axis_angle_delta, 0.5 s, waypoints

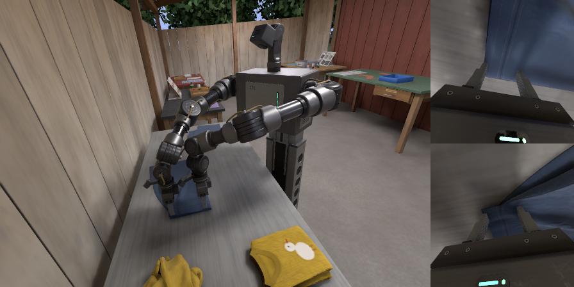R 663 -117 28, 0 0 -100, -53 -85 0, 62. L 540 -40 29, 0 0 -100, -53 -85 0, 62. Base. Camera 949 557 680, -58 -68 -45, -72 68 -9

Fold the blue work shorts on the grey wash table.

right position: 0.1 0.0 -0.8; rotation: -0.37 -0.92 -0.13 0.1
left position: 0.0 0.0 -0.8; rotation: -0.65 -0.41 0.64 0.1
base: 0.0 0.0 0.0
